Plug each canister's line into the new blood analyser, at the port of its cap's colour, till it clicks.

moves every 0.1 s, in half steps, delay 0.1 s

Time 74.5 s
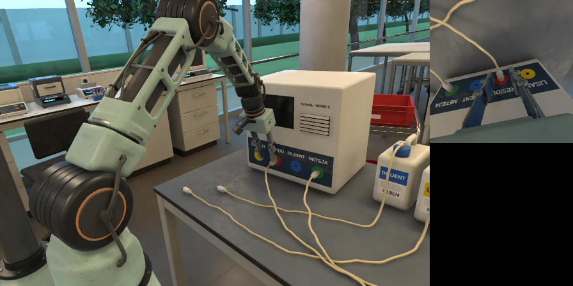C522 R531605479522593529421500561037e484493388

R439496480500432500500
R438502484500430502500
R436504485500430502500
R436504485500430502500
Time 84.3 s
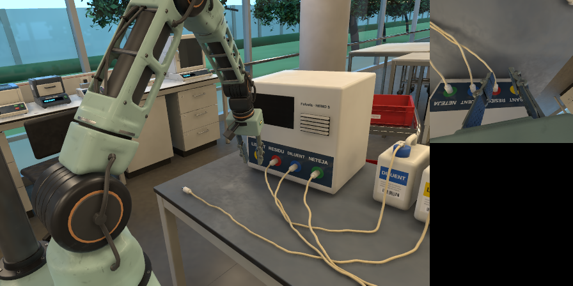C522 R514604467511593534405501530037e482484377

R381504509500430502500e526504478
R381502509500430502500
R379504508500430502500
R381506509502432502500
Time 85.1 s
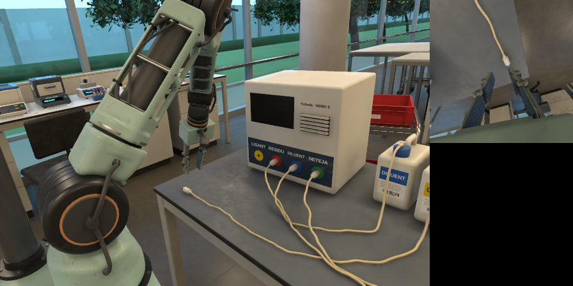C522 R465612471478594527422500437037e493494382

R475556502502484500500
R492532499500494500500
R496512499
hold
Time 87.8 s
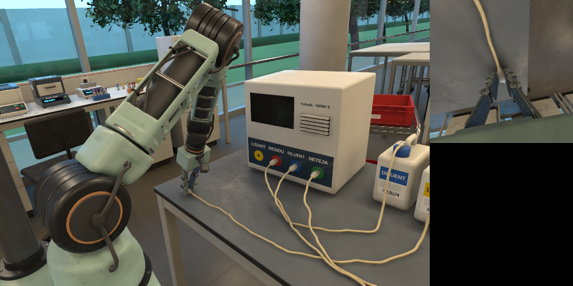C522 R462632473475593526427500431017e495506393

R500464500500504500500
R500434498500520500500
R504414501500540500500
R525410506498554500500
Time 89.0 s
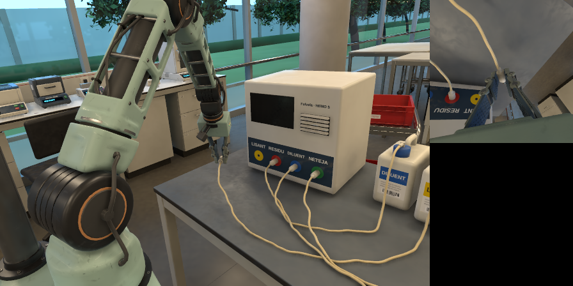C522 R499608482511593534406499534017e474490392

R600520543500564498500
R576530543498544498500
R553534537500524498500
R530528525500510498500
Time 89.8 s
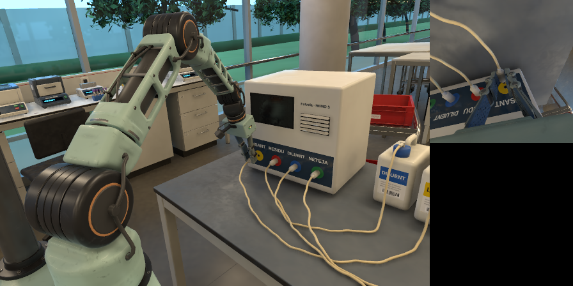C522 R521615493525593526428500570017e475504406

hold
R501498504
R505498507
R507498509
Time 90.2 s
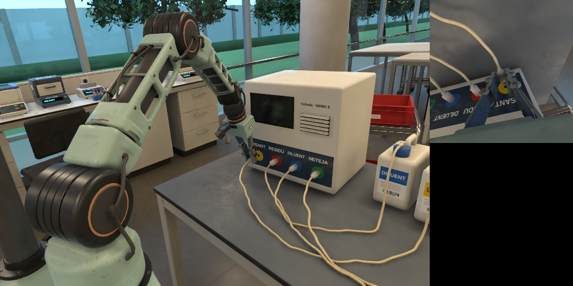C522 R521615494525593526428500570017e475505406

R509500510
R508500512
R510498512
R514500514
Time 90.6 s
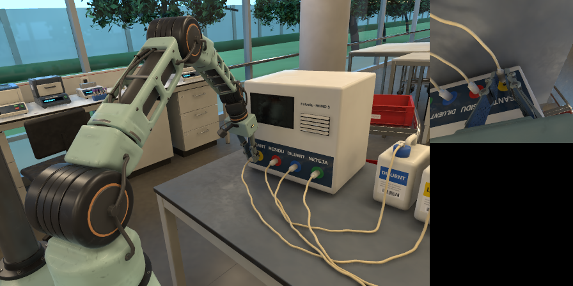C522 R523615496525593526428500570017e476507407

R515500517
R514498514502500498500
R510500512
hold
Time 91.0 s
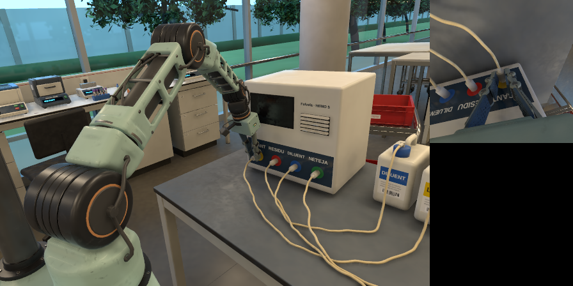C522 R525615497524594525428500570017e477509408

hold
R513498516505500497500
R519498521505500495500
R526498529507500495500
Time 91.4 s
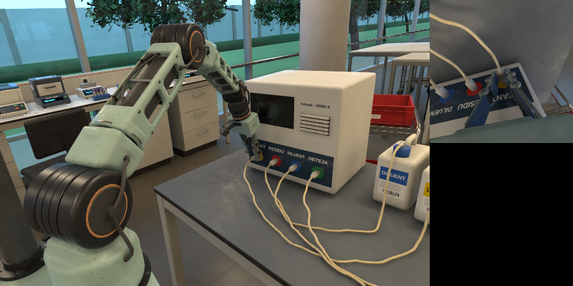C522 R525615498525594525429500570017e477510408

R529498533
R526498529507500495500
hold
R515498519507500495500
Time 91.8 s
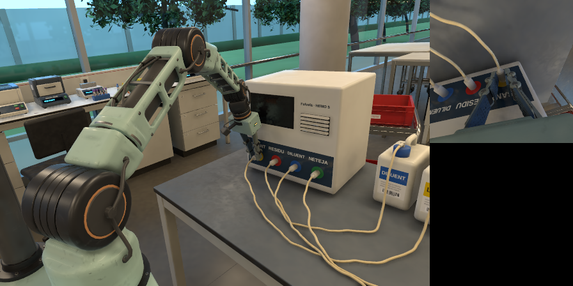C522 R526615498525594525429501570017e478512409

R507498509505500497500
R501498504504500499500
R498498500502500500500
R498498500
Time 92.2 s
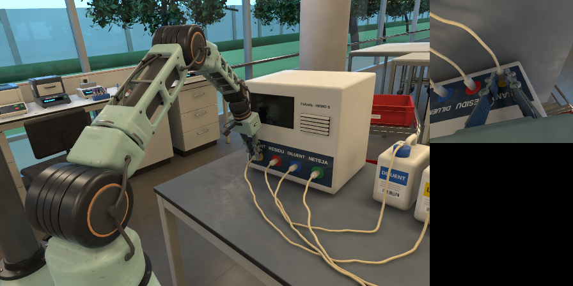C522 R526615498525593525429500570017e478510408

hold
hold
R498498500500500500520
hold
hold
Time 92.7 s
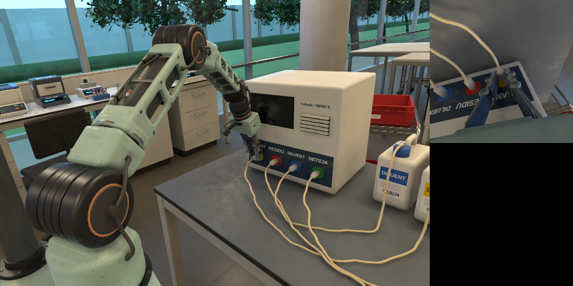C522 R526615498525594525428500570025e477510408

hold
hold
hold
R499494496
R493484491
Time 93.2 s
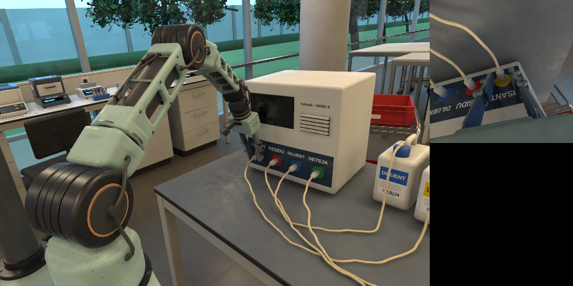C522 R526615498525593525429500570037e477509408

R483464483
R470442471
R459426457
R449420443
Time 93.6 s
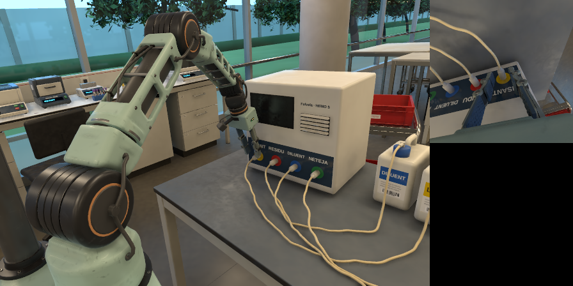C522 R521605493525593526429500570037e472498401

R445426440
R447438442
R457454456
R474472473
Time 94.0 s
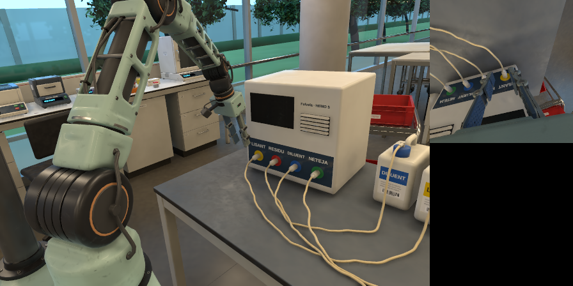C522 R509590481525593526428499570037e464484388

R488488486
hold
hold
hold
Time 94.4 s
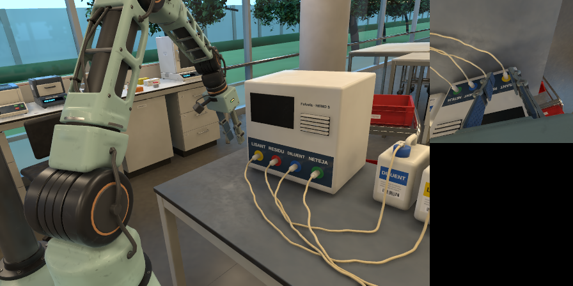C522 R507588479525593526429500570037e463483386

hold
hold
hold
hold
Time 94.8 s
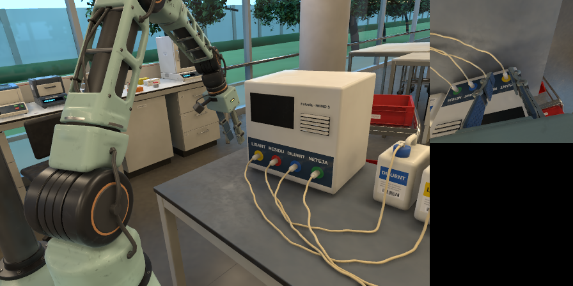C522 R507588479525593526429500570037e463483387

hold
hold
hold
hold
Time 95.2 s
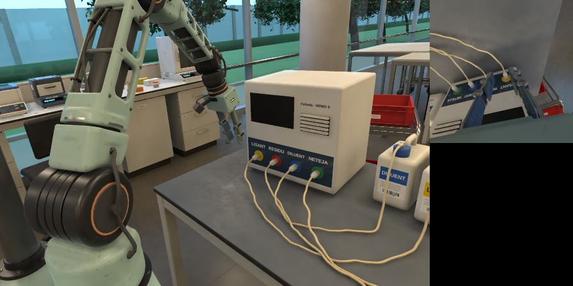C522 R507588479525593526429500570037e463483387

done
